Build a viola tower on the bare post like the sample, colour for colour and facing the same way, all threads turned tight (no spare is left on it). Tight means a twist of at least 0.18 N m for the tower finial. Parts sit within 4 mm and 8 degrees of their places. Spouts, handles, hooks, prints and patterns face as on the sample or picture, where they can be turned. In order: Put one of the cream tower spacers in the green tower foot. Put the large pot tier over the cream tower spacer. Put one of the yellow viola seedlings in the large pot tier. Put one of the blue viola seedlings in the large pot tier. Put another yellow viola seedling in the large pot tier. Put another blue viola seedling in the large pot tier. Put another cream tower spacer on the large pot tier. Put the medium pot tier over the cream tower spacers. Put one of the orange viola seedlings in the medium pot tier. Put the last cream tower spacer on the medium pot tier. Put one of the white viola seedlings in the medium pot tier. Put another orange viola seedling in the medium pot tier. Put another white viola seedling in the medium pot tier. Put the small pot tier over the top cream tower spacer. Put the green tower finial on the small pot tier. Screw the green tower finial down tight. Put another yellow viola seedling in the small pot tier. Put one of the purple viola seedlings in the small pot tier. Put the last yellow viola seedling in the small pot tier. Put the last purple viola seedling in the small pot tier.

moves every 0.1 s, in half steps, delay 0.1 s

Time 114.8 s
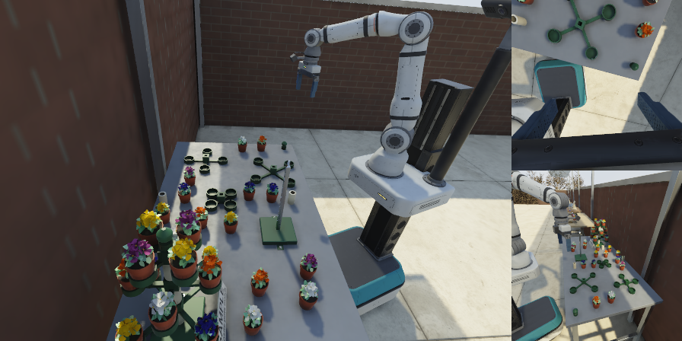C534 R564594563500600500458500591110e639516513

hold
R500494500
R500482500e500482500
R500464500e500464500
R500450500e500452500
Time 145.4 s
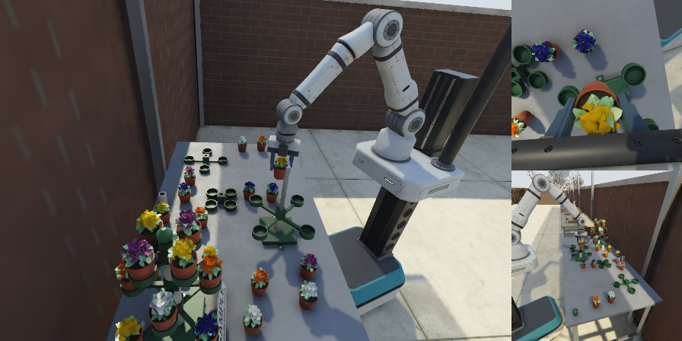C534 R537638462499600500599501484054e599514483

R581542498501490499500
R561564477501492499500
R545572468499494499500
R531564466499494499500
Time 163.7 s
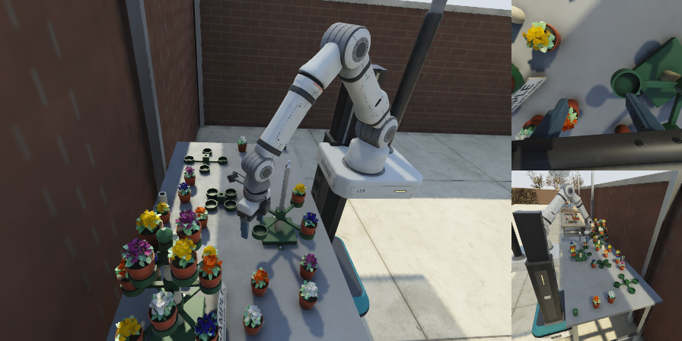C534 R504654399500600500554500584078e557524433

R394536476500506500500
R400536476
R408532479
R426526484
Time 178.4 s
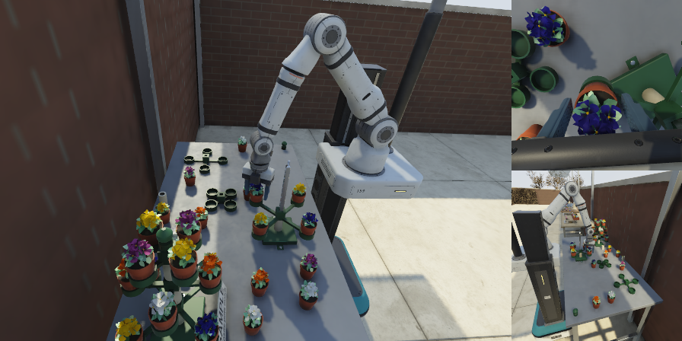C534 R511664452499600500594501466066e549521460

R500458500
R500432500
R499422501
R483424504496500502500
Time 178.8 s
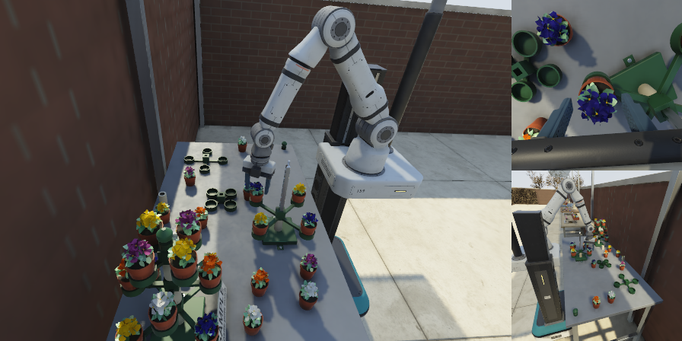C534 R511653453499600500594501466066e557514462

R465438506493502502494
R435456511489504503500
R410472515483504506500
R395492517479506508500
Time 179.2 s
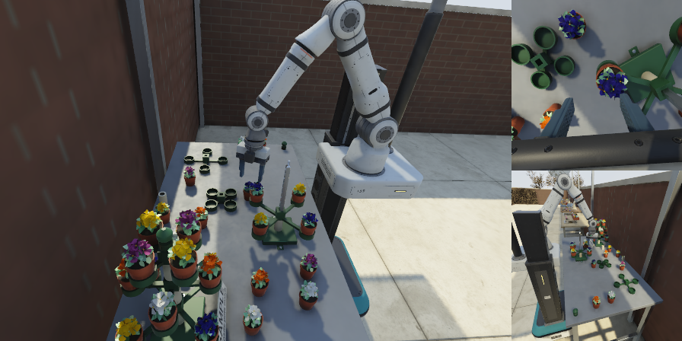C534 R502643454497600494593500464060e560511465

R388508519476508511500
R387526516474510514500
R389536515471510514500
R392542515470510516500
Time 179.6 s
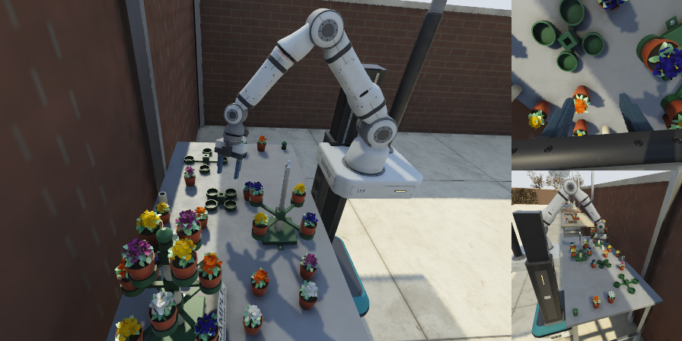C534 R480646457489597478591501459060e550519471

R389544515467510518500
R389544515467512518500
R390542516467512518500
R390542516468512520500
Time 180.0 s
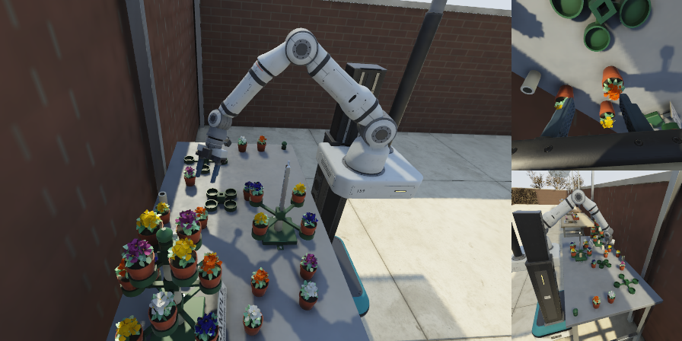C534 R458654460477588458588500452060e536533479

R392542518471510520500
R392544518473510518500
R393544516477510517500
R400542517481508515500
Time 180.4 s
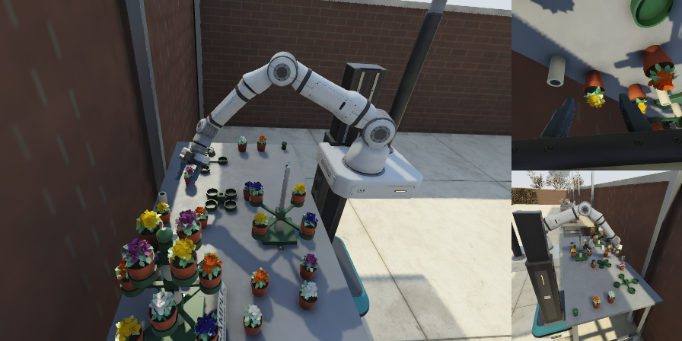C534 R433664464463573443584500446060e523558487

R410538515484506512500
R428532513486506509500
R448524509492504506500
R472512504496502504500
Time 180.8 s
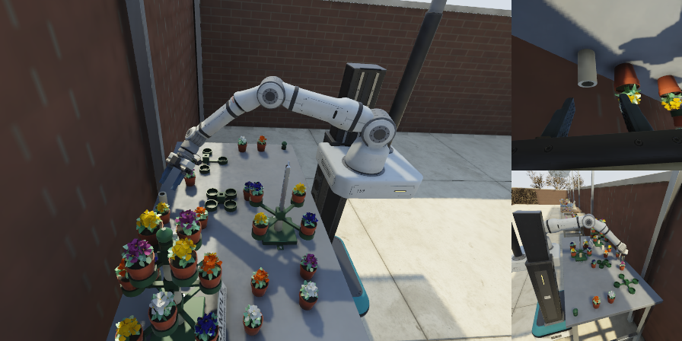C534 R419669466457565438582500443060e519574490

hold
hold
hold
R497510494
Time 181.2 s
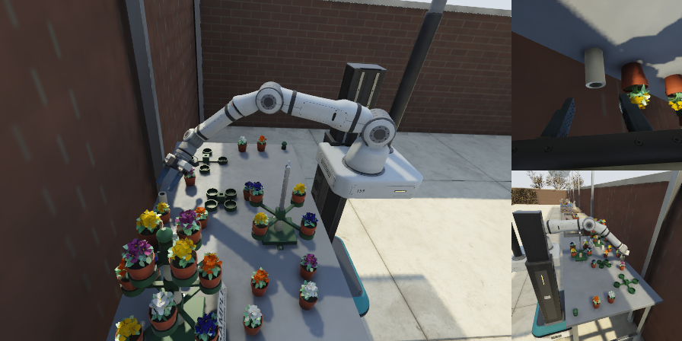C534 R417670466456564437582501443060e518579490

R492522490
R491534486
R489540485
R488542484
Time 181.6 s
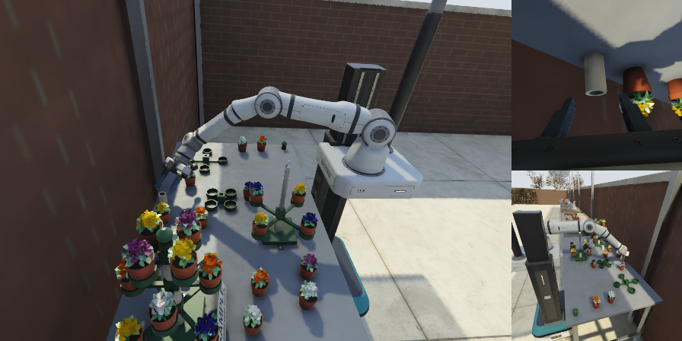C534 R415675465456564437582501443060e517583489

R488542484
R491532486
R494522492500502500460
R496512496500502500460
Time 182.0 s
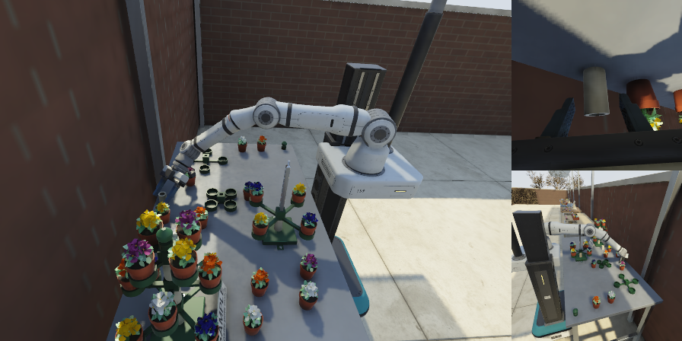C534 R413682462456564437582501443060e516593487

R499510499500500500460
R499502499500500500460
R500500500500500500460
R500498500500500500460
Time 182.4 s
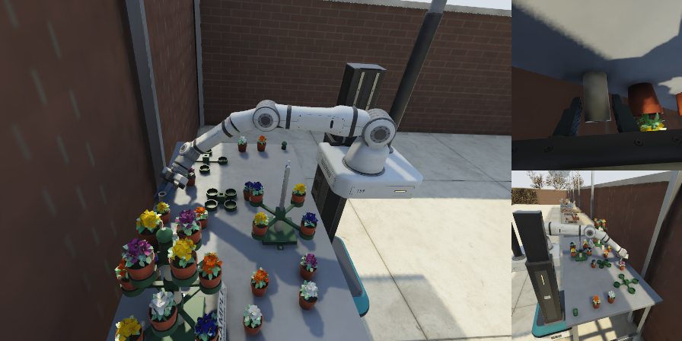C534 R413684461456564438582501442036e516596487

hold
hold
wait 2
R500480500
R501458499500498500500
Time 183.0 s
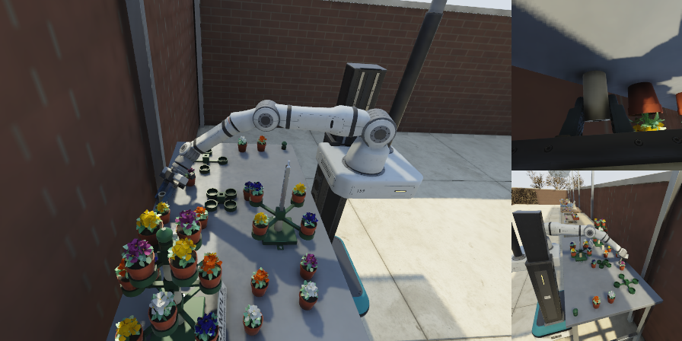C534 R413684461456564438582501443030e516595487

R510432495500490500500
R525424490500480500500
R549416485500472500500
R573418477500466500500
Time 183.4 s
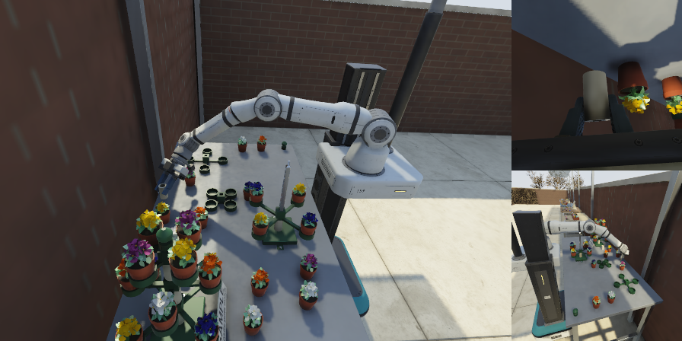C534 R416671460461564434586501450030e516585487

R591420472500462500500
R596428469499458499500
R595436470499456499500
R591442472500456497500
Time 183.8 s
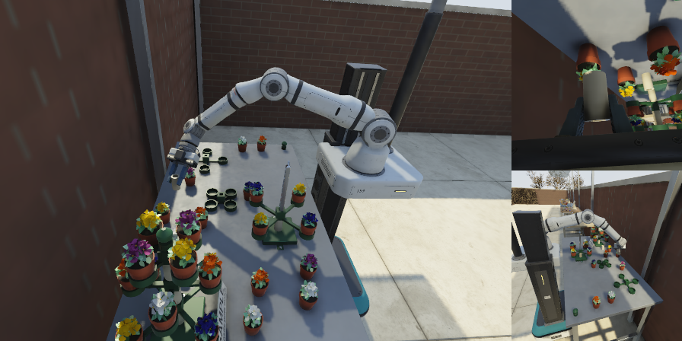C534 R434656455479564426596501474030e520566487

R587446473501456499500
R584450476500458500500
R580454478500458500500
R578456479499456499500
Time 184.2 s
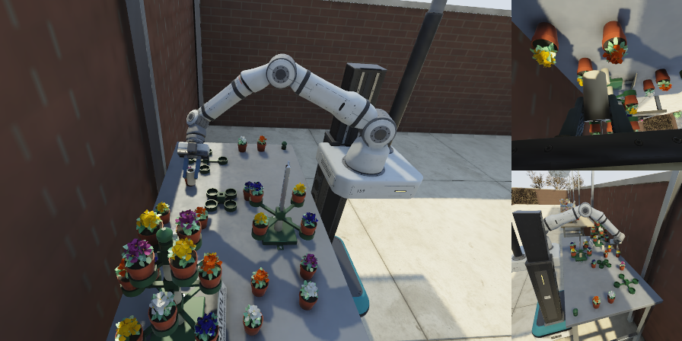C534 R451645450501565424600501502030e524554486

R576456480500456497500
R574458481501456499500
R573458483500458500500
R573460483500458500500
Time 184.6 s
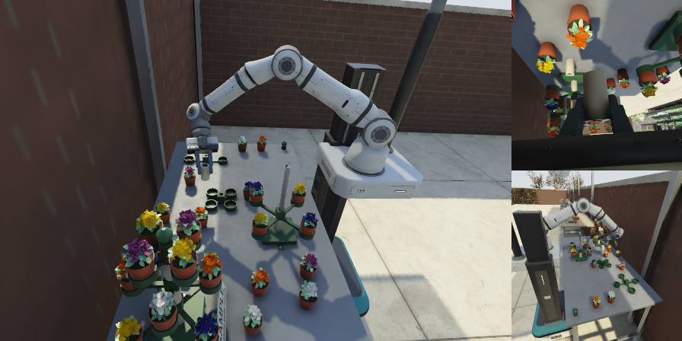C534 R466636447523565428595501531030e528547482

R570458483499458499500
R570458483499456499500
R570458486500456500500
R573458485500458500500
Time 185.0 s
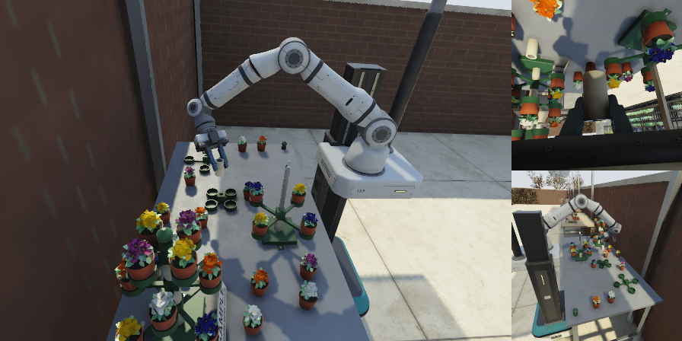C534 R482627444545565438580501560030e533538477

R574456487501458499500
R576456485501458499500
R579454485501458499500
R581452485500458500500
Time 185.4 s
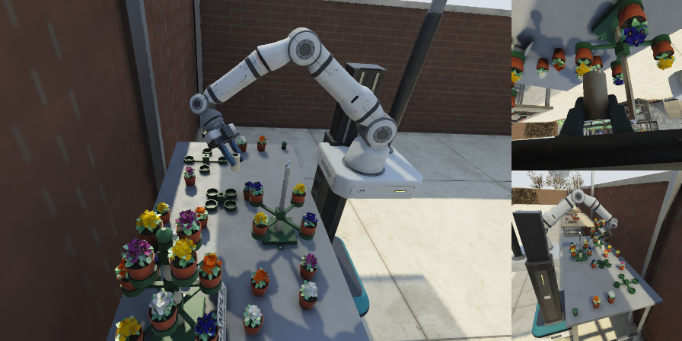C534 R495620441559565452563500578030e537532472

R587450485500458500500
R591448483500458500500
R597446480500460497500
R601446478500460497500
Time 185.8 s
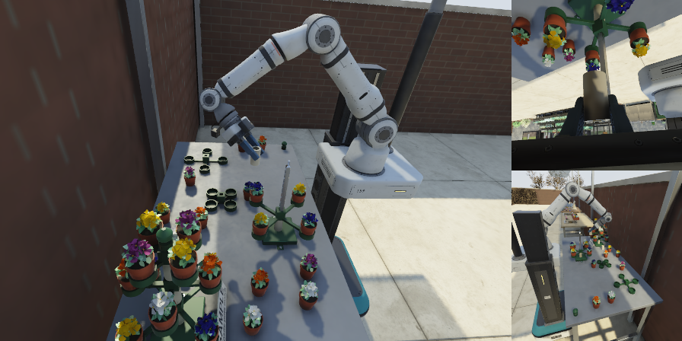C534 R515608438571565473535500594030e550519464

R598450479500464500500
R592456479500468500500
R576468482500476500500
R556480486499482499500
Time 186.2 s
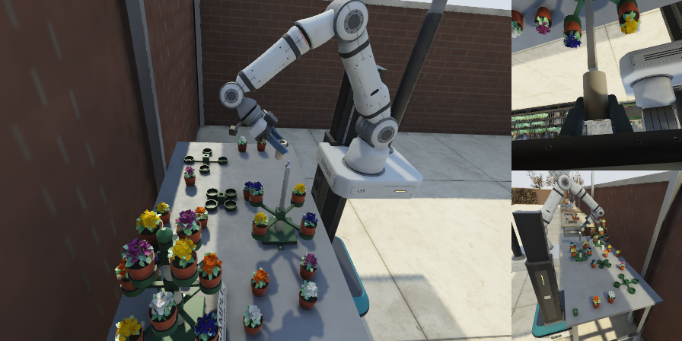C534 R532600434575565489515500599030e561512461

R529490492
R511496497501496499500
R500500500
R497500500500500500500
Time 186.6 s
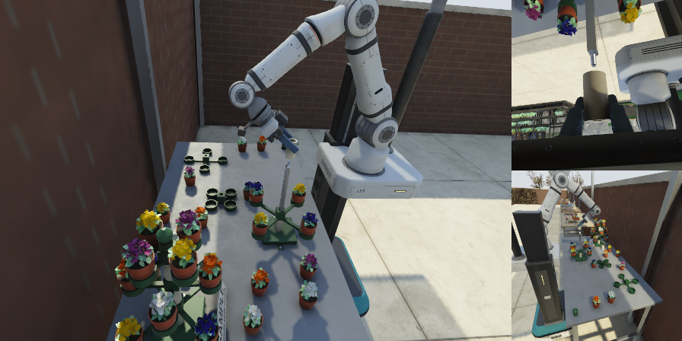C534 R537599433576565494508500600030e566509459

hold
R500506500
R503518500
R504526498
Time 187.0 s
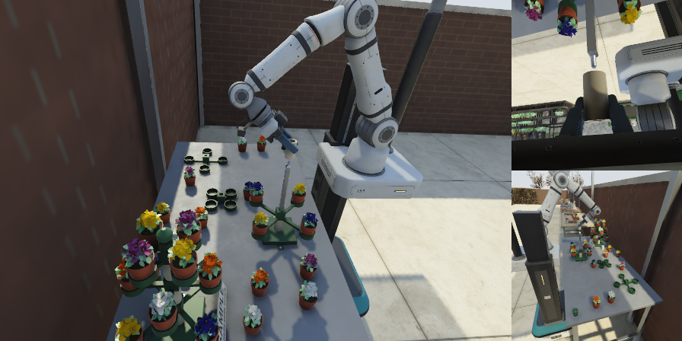C534 R537599433576565493509500600030e566509459

R503530500
R500530500
R500530500
R500532500
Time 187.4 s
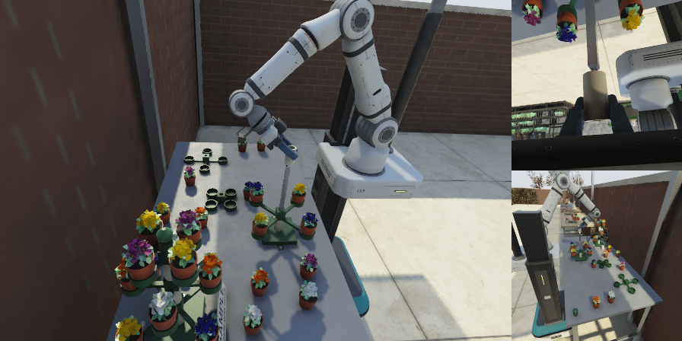C534 R538605433576564493509500600030e564510458

R500534500
R500542500
R500550500
R500564500
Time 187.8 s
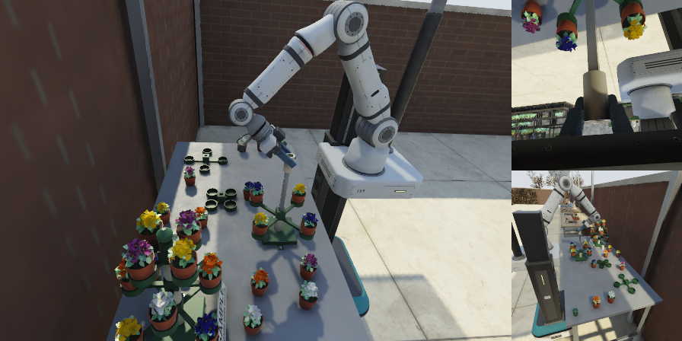C534 R538613433576564493509500600030e560513457

R499576499
R499584499
R500584500
R500580500
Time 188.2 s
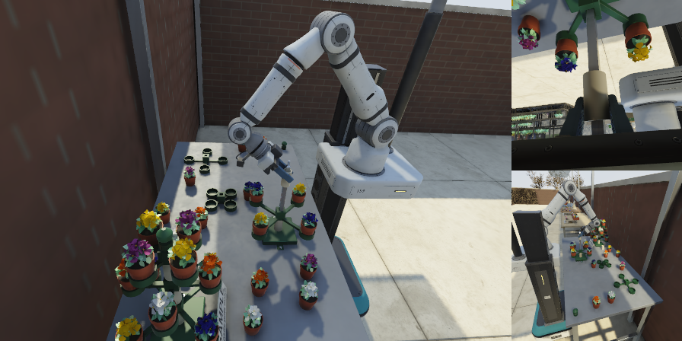C534 R537628433576564493509500600030e552519455

R500574500
R500568500
R500560500
R500552500
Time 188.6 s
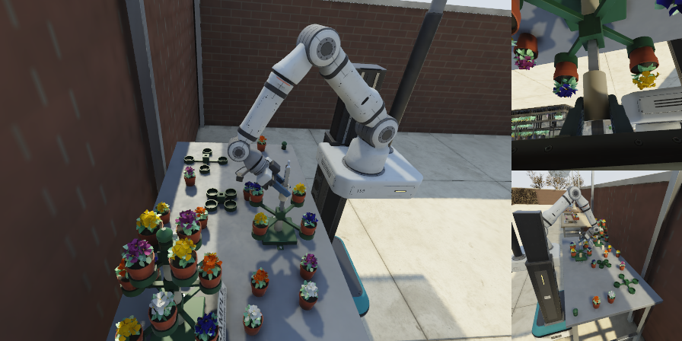C534 R538643433576564493509500600030e544528452

R500546500
R500538500
R500530500
R500522500
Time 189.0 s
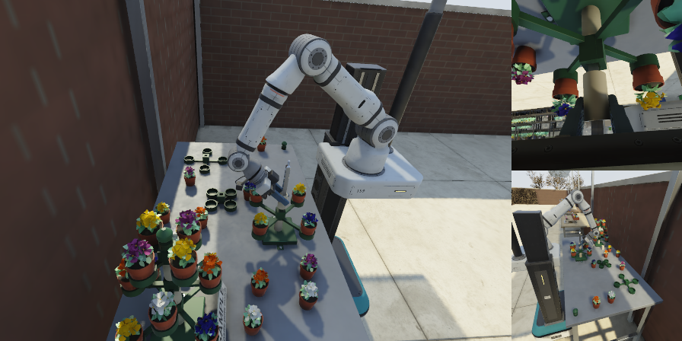C534 R537653433576564493509500600030e538535450

R500516500
R500508500500500500516
R500504500
hold
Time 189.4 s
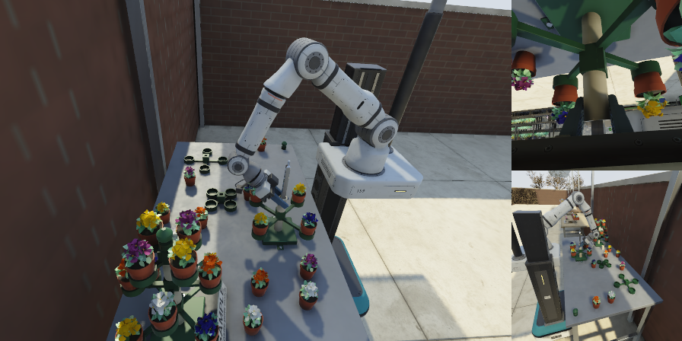C534 R537655433576564493509500600034e537537450

hold
hold
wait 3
R485486502
R469472504
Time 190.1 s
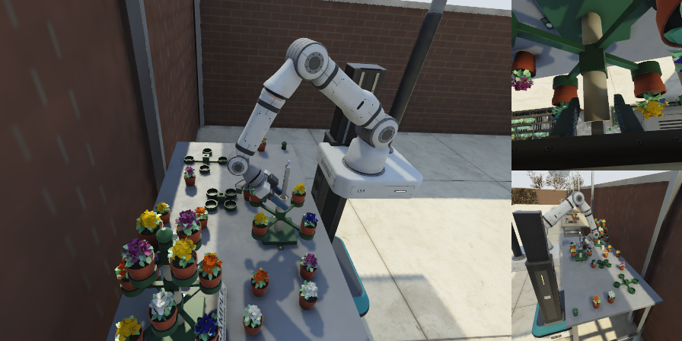C534 R537655433576564493509500600046e537537450

R452458508499496501500
R444452514500490500500
R436452531500482500500
R434456554500476500514
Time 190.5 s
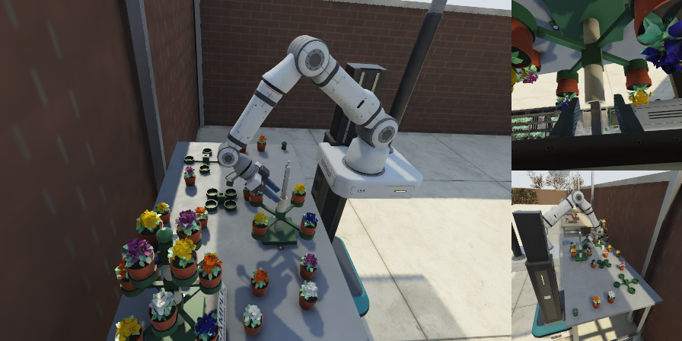C534 R528646435576565496504501600046e538535452

R433464579500472500500
R432472592500470500500
R432486601500466500500
R435498603500462500500
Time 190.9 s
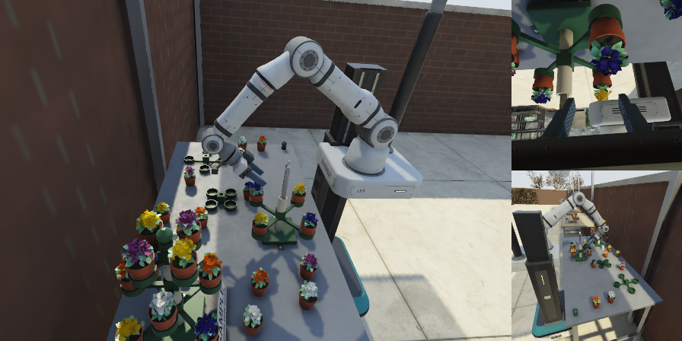C534 R514639450575565511485501599060e536537457

R439510602503460500500
R441518598503458500500
R443526592500458500500
R446530589500458500500
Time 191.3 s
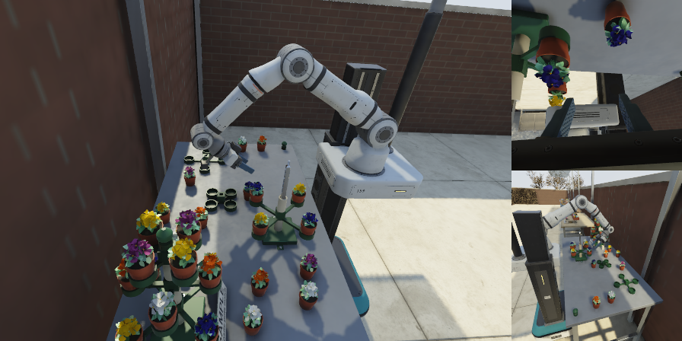C534 R500642472569565533456501590060e530544462

R449532586501458501500
R450534582501458501500
R450534579500458500500
R450536579500458500500
